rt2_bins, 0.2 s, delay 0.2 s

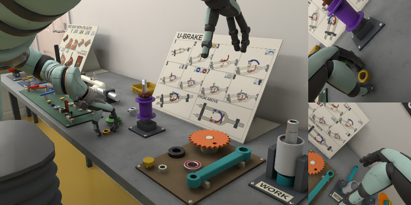R 451 -350 1112, 0 0 -100, 100 0 0, 81, tips 13 -10 103, 18 89 104, 3 90 105. L 378 35 832, 0 0 -100, -100 -3 0, 36, tips 12 -15 104, 20 -63 105, 5 -63 105. Base. Camera 8 -720 1203, 56 76 -33, 80 -60 -4

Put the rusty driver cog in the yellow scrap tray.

0 128 128 128 128 128 128 0 128 128 128 128 128 128 128 128 128 128 128 153 128 128 128 93 128 127 128 128 128 128 128 127 128 128 128 128
